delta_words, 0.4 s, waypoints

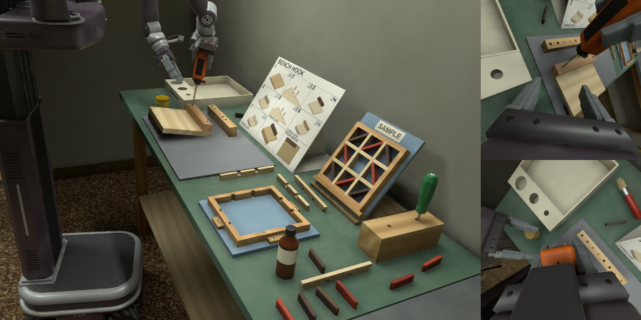R -122 419 1609, -10 89 44, 98 17 -12, 46. L -223 488 1647, 51 72 -46, -16 -45 -88, 75. Base. Camera 637, 3 45 89, 100 -6 0

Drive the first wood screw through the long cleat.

R left 1 down 10 near 1 tipaway 0 close 10 L right 0 tipaway 0 B500500500
